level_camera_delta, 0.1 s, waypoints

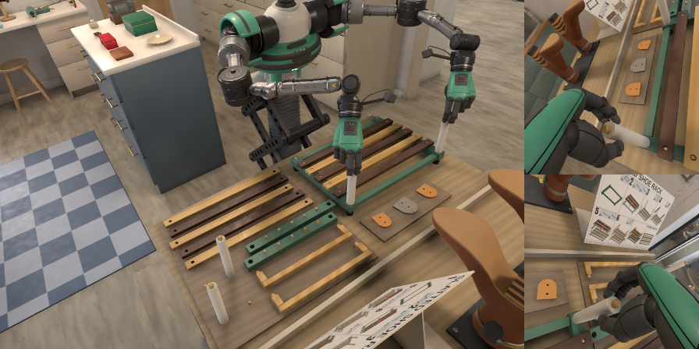R 184 648 763, 0 100 0, -18 0 -98, 22, tips 16 27 124, 24 65 125, 5 64 125, -10 43 56, -22 42 51. L 524 650 976, 1 100 2, 27 -2 96, 22, tips 14 -28 124, 24 -65 125, 7 -66 125, -10 -43 56, -22 -42 51. Base. Camera 839, -7 65 76, 99 11 0

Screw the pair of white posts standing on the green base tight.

R500500500501456499510t500495500i500505500m501507500r500499504l500499503 L500500499498456500509t501505500i499494500m500495500r500501504l500501503 B500501500
